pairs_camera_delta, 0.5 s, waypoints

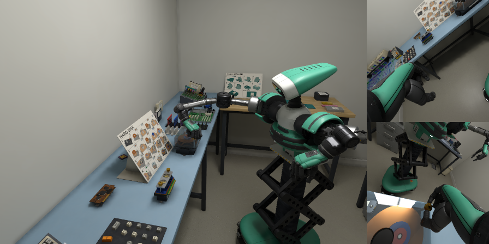R 70 111 1492, 2 93 37, 82 19 -54, 10, tips 17 28 106, 18 62 108, 6 44 74, -10 40 66, -22 39 59. L 449 216 890, 3 93 37, 97 6 -24, 21, tips 15 -22 125, 15 -72 126, 7 -43 74, -10 -40 66, -21 -39 60. Base. Camera 762, -2 -93 -37

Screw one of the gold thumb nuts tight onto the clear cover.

R: position x=-1 y=+0 z=+1 rotation rx=+0.8 ry=+14.5 rz=+5.9 grip=-10 thumb thumb_x=+1 thumb_y=+8 thumb_z=-3 index index_x=+2 index_y=-8 index_z=-3 middle middle_x=+0 middle_y=+0 middle_z=-5 ring ring_x=+0 ring_y=+0 ring_z=-5 little little_x=+2 little_y=+1 little_z=-5 | L: position x=+0 y=+0 z=+0 grip=-1 thumb thumb_x=+0 thumb_y=+0 thumb_z=+0 index index_x=+0 index_y=+0 index_z=+0 middle middle_x=+0 middle_y=+0 middle_z=+0 ring ring_x=+0 ring_y=+0 ring_z=+0 little little_x=+0 little_y=+0 little_z=+0
